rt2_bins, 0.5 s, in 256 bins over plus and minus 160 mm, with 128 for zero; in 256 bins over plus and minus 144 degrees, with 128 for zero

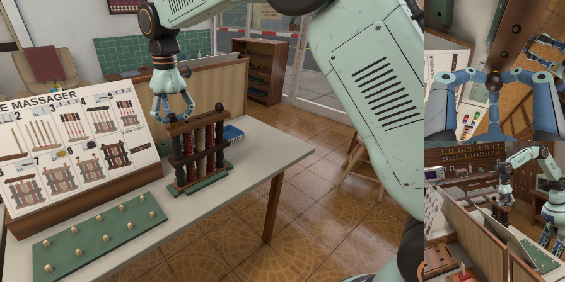R 552 85 1086, 0 1 -100, -99 15 1, 26, tips 0 -22 132, 18 9 131, -18 10 132. Base. Camera 31 322 1360, 69 -50 -53, -59 -80 -2

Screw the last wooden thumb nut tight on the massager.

0 128 128 126 128 128 128 236 128 129 128 127 127 127 129 128 127 128 128 128
